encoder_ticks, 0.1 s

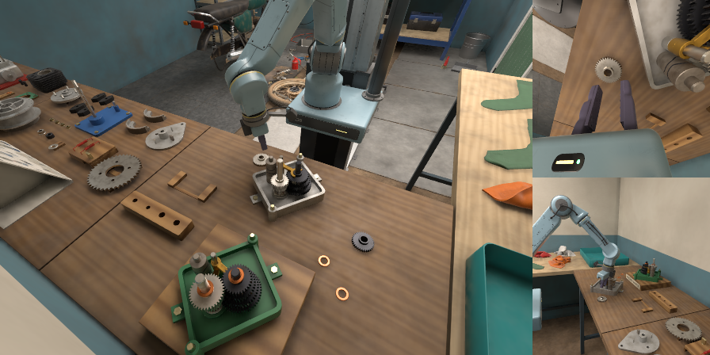R joints -14 35 -25 107 9 62 5, 527 -15 91, -12 12 -99, 73 68 -1, 28. Torso joints 522. Base. Camera 1006 273 538, -60 -35 -72, -48 88 -3
1893,2443,1761,3260,2147,2749,2100,28,522,0,0,2048

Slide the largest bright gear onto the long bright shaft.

1920,2473,1779,3297,2205,2670,2082,28,522,0,0,2048
